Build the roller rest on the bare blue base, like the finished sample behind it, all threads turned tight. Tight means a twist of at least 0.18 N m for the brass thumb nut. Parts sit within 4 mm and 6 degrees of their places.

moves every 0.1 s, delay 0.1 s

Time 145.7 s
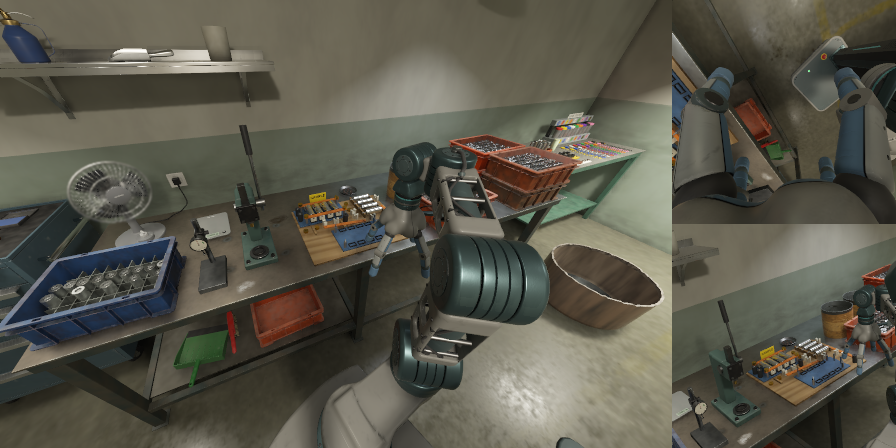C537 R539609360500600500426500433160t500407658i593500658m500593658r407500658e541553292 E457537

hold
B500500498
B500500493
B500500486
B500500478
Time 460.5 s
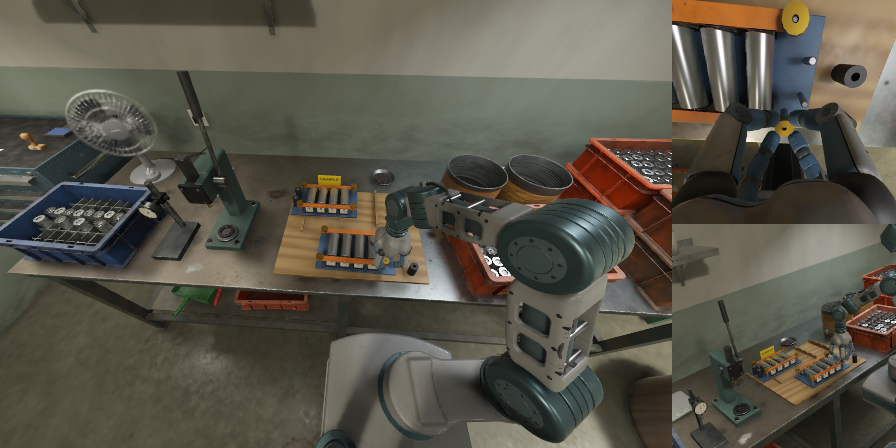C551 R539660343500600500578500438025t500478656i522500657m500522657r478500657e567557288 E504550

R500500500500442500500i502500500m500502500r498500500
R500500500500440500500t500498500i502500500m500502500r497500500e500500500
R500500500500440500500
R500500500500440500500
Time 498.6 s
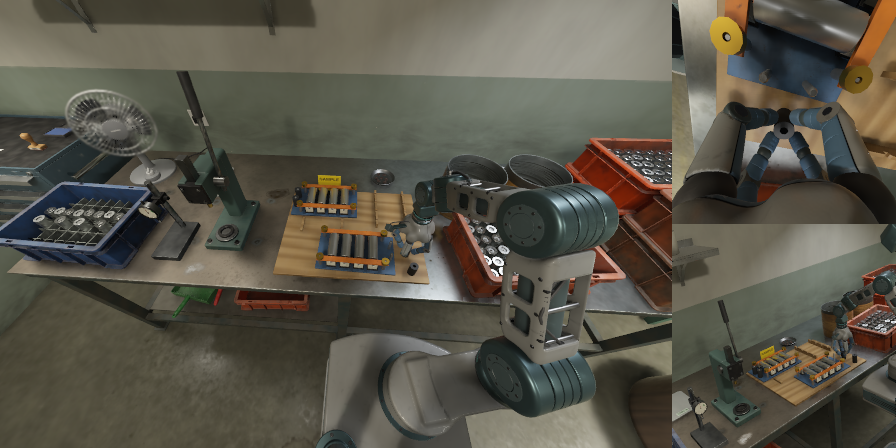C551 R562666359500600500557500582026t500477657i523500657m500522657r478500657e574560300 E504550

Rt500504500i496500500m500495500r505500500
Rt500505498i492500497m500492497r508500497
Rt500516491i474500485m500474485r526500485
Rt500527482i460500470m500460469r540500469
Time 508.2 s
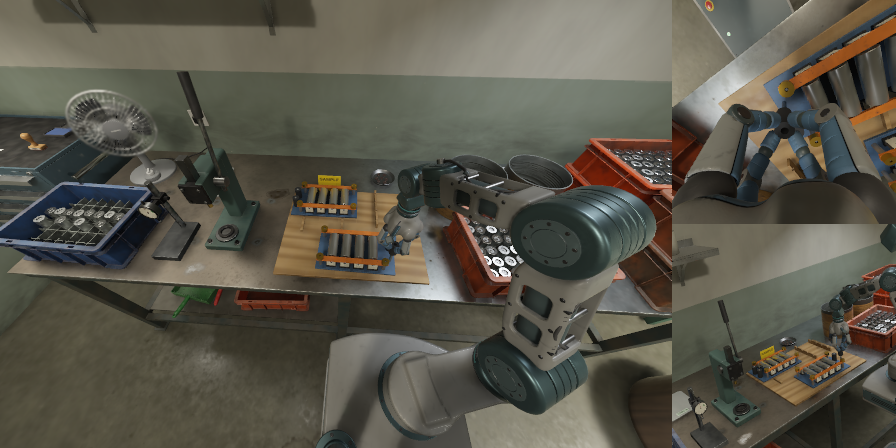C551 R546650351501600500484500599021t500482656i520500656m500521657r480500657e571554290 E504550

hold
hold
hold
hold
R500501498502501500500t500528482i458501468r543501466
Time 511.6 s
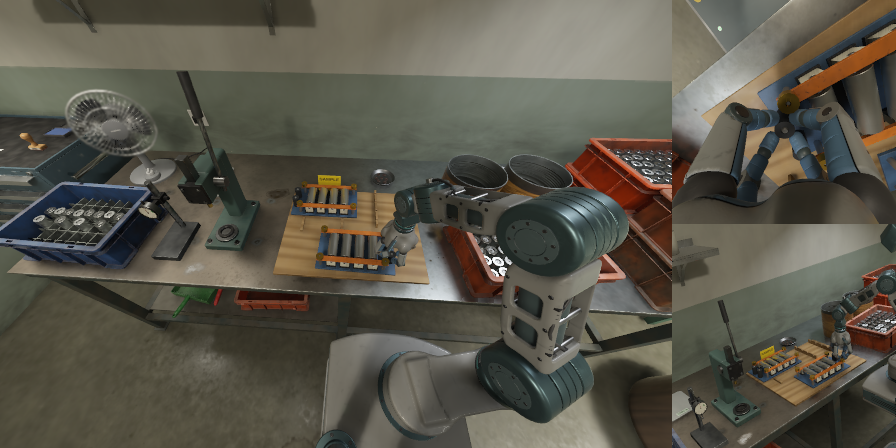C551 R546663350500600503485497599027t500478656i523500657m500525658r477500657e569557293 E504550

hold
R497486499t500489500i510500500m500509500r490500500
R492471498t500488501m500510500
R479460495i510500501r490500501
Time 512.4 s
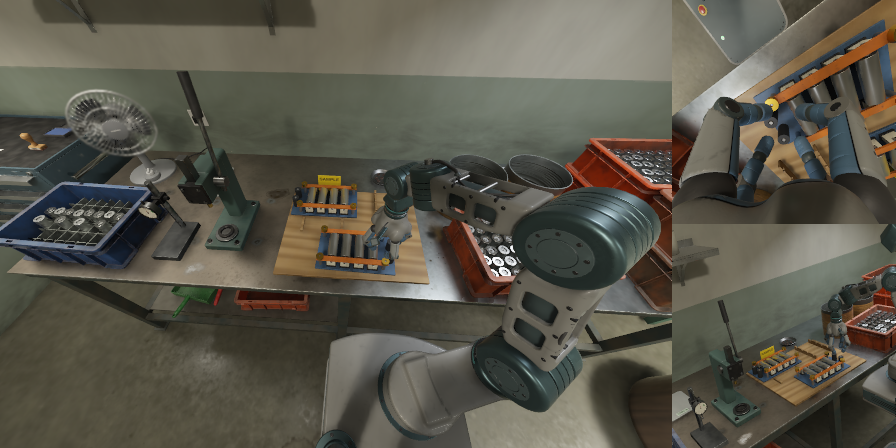C551 R534643347500600503485497599049t500466657i534500657m500534658r466500658e568552287 E504550

R460455491498500500500
R465467492
R472481494
R484491496499500500500
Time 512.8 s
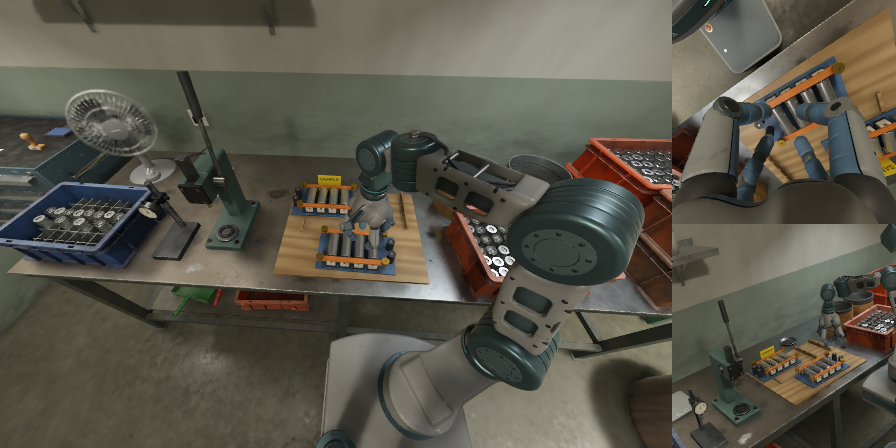C551 R516624343500600501484499599050t500466657i534500657m500535658r466500658e564551289 E504550

hold
hold
hold
hold
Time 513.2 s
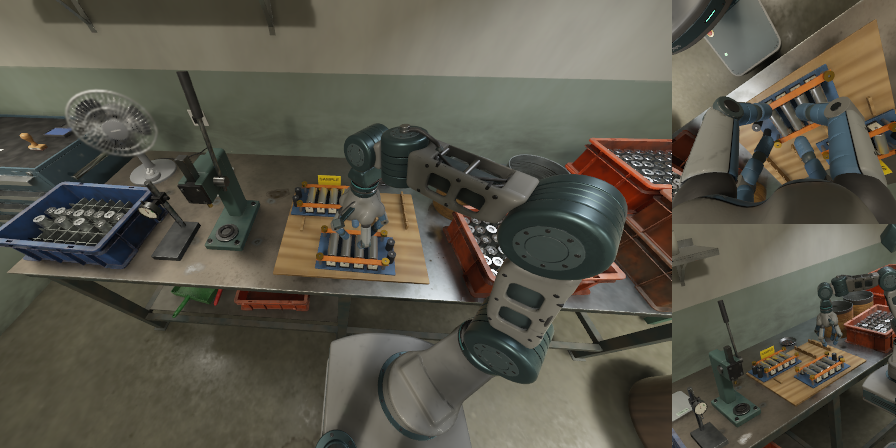C551 R513623342500600500485500599050t500466657i534500657m500535658r466500658e563551290 E504550

hold
hold
hold
hold
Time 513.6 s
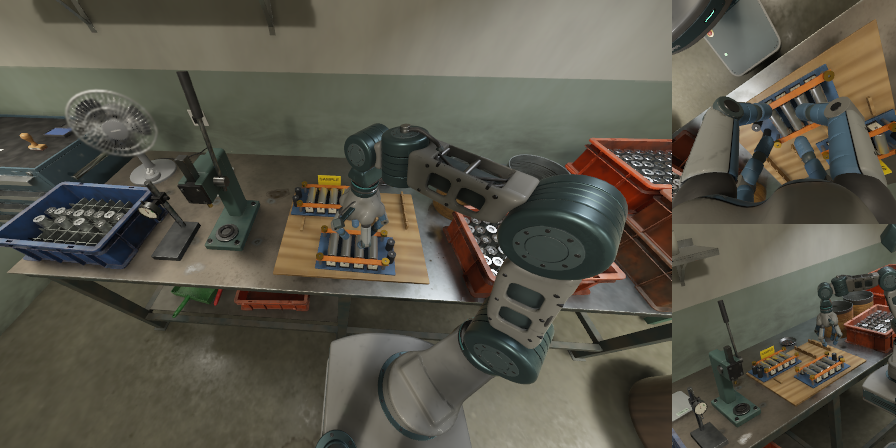C551 R513623342500600500485500599050t500466657i534500657m500535658r466500658e563551290 E504550

hold
hold
hold
hold
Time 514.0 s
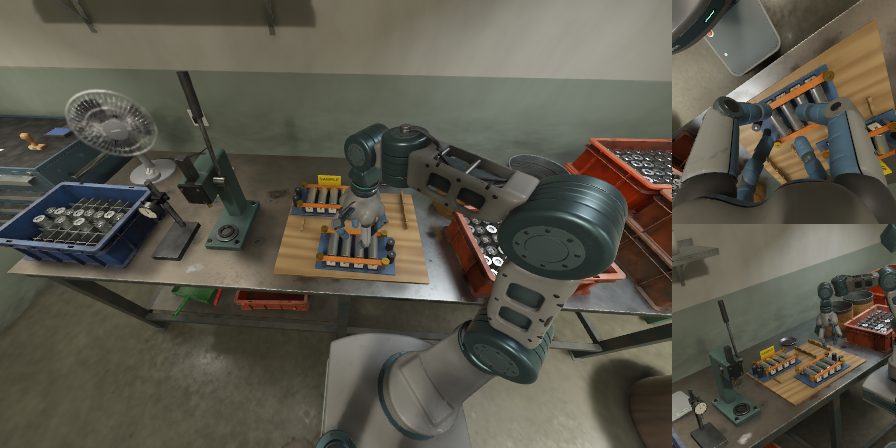C551 R513623342500600500485500599050t500466657i534500657m500535658r466500658e563551290 E504550

done
